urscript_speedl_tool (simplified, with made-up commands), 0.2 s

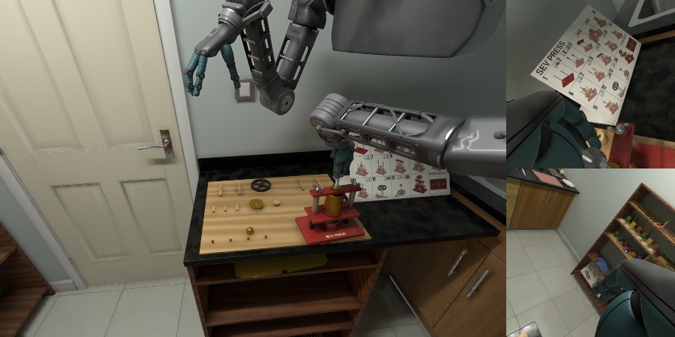R -92 124 603, 0 100 0, -81 0 -58, 96, tips 15 -12 123, 21 106 124, 4 106 125, -13 107 122. L 247 366 584, -1 100 0, -63 -1 -78, 20, tips 16 -29 124, 24 -64 125, 6 -65 125, -10 -43 56. Base. Camera 1465, -1 51 86, 100 2 0

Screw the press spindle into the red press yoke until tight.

right: speedl(in_tool([0.000, 0.000, 0.000, 0.00, 0.00, 0.00]), a=5)
right: rq_move(0)
right: set_thumb([0.000, 0.000, 0.000])
right: set_index([0.000, 0.000, 0.000])
right: set_middle([0.000, 0.000, 0.000])
right: set_ring([0.000, 0.000, 0.000])
left: speedl(in_tool([0.003, -0.002, 0.000, 0.03, 0.01, 2.20]), a=5)
left: rq_move(240)
left: set_thumb([0.000, 0.000, 0.000])
left: set_index([0.000, 0.000, 0.000])
left: set_middle([0.000, 0.000, 0.000])
left: set_ring([0.000, 0.000, 0.000])
set_base([0.000, 0.000, 0.00])
